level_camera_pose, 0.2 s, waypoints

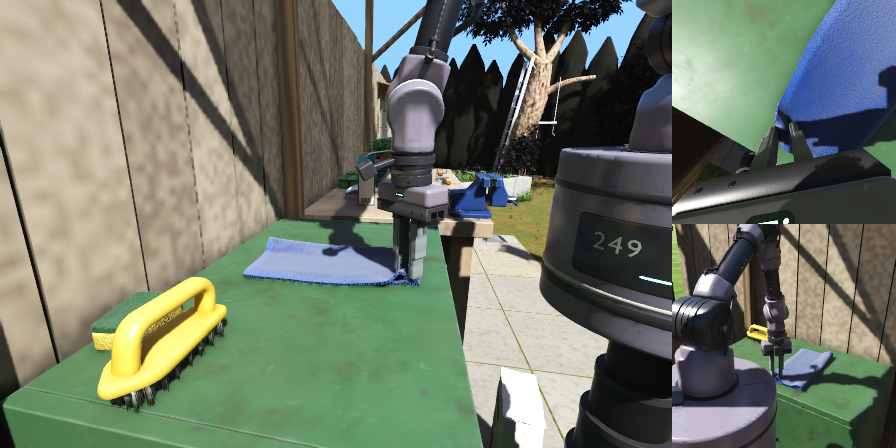R 122 225 542, 2 100 2, -56 0 83, 22. Camera 251, 0 26 96, 100 1 0
R530556385502600502444500583022

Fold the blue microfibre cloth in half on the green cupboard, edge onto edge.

R526550382500600501441500581062
